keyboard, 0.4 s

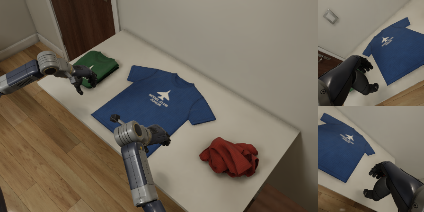R -22 922 578, 0 100 0, 69 0 73, 47, tips 15 16 124, 21 78 125, 4 79 125, -12 80 122, -27 81 109. L -304 899 848, 0 100 0, -68 0 -73, 48, tips 15 -16 124, 21 -78 125, 4 -79 125, -12 -79 122, -27 -81 109. Base. Camera 1897, 0 77 64, 100 0 0

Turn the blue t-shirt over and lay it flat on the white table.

R> a17 f45 w33 q1 L> d6 f57 w7 z2
